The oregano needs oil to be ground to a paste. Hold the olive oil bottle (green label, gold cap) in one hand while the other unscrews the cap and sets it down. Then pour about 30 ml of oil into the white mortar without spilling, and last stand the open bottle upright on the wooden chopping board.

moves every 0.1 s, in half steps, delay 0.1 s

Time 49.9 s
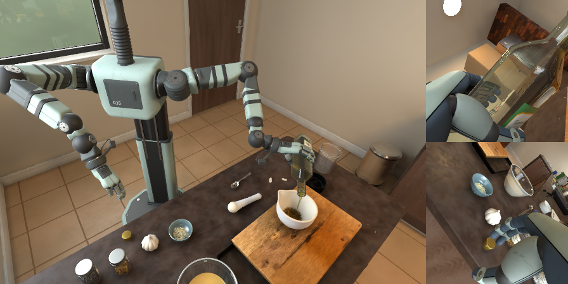C539 R418668385500600500574500433045t513510604i520567605m506568605r492534555e343582422 L590656414568571479434571525055t513496605i517427606m503429606r489427602e537598490

hold
hold
hold
hold
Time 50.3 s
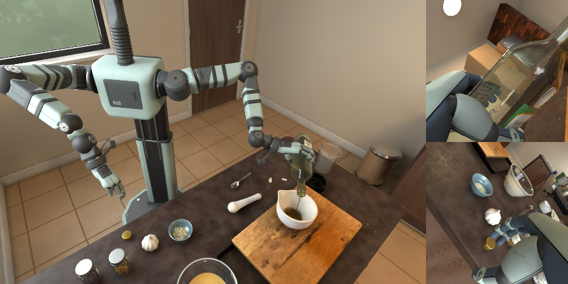C539 R418668385500600500574500433045t513510604i520567605m506568605r492534555e343582422 L590656414568571479434571525055t512496605i517427606m503429606r489427602e537598490

hold
hold
hold
hold
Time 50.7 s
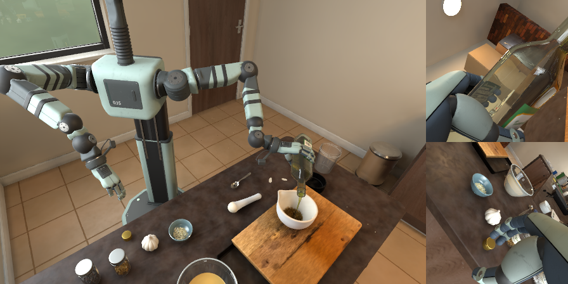C539 R418668385500600500574500433045t513510604i520567605m506568605r492534555e343582422 L590656414568571479434571525055t512496605i517427606m503429606r489427602e537598490

hold
hold
hold
Lt501471498i500524497r500507500
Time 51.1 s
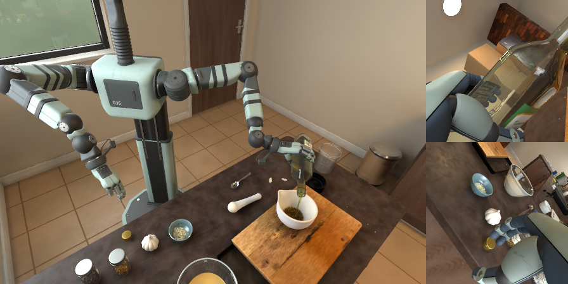C539 R418668385500600500574500433045t513510604i520567605m506568605r492534555e343582422 L590656414568571479434571525055t512496605i517427606m503429606r489427602e537598490

hold
hold
L496514505486500504500
L497532507473500509500
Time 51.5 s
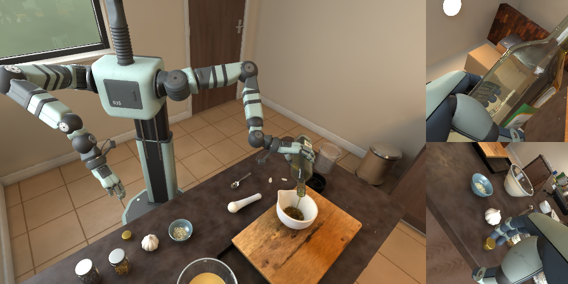C539 R418668385500600500574500433045t513510604i520567605m506568605r492534555e343582422 L590656414568571479434571525055t512496605i518427606m503429606r489427603e537598490

L497532507472500508500
L498524508475500506500
L498514508481500507500
L497504507487500506500
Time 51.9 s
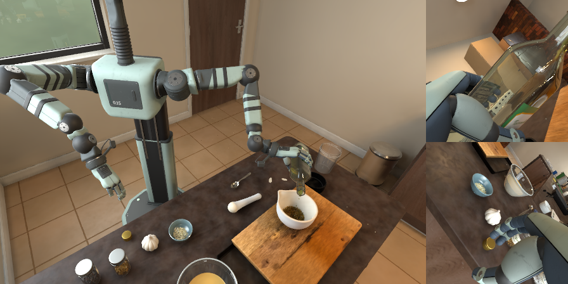C539 R418668385500600500574500433045t513510604i520567605m506568605r492534555e343582422 L590664414563569465430570511055t512496605i518427606m503429606r489427603e538600485

L497498507492500502500
hold
hold
hold
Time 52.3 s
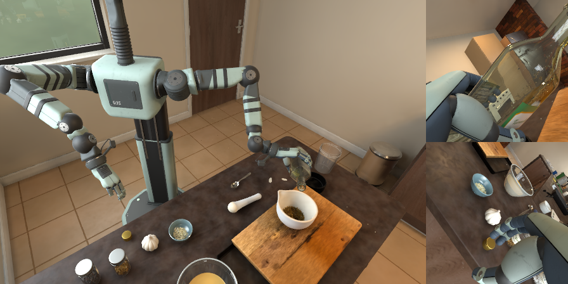C539 R418668385500600500574500433045t513510604i520567605m506568605r492534555e343582422 L590665415561568460428569506055t513496605i517427605m503429606r489427603e538600485

hold
L495496503502500499500
hold
hold
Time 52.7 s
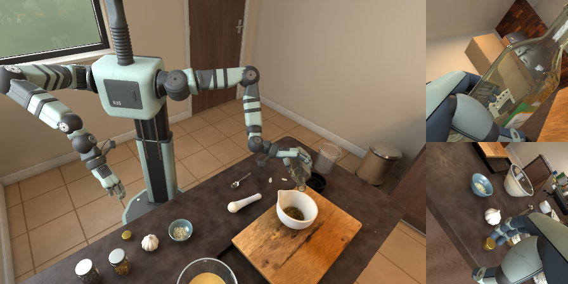C539 R418668385500600500574500433045t513510604i520567605m506568605r492534555e343582422 L590665415562568460428569506055t513496605i517427605m503429606r489427603e538601485

hold
hold
hold
hold
